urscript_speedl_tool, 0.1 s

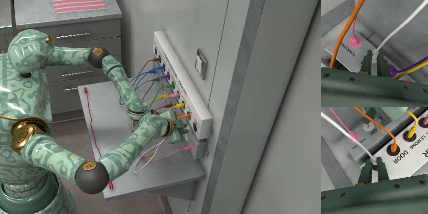R 146 1052 998, 59 60 54, -26 -50 83, 13. L 128 1173 1070, 80 60 -10, -27 50 83, 13. Base. Camera 1269, 4 69 73, 100 -5 0

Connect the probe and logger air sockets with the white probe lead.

speedl(in_tool([-0.017, 0.001, 0.019, 0.00, 0.00, 0.00]), a=5) # right
rq_move(254) # right
speedl(in_tool([-0.005, 0.003, 0.016, 0.00, 0.00, 0.00]), a=5) # left
rq_move(254) # left
set_base([0.000, 0.000, 0.00])
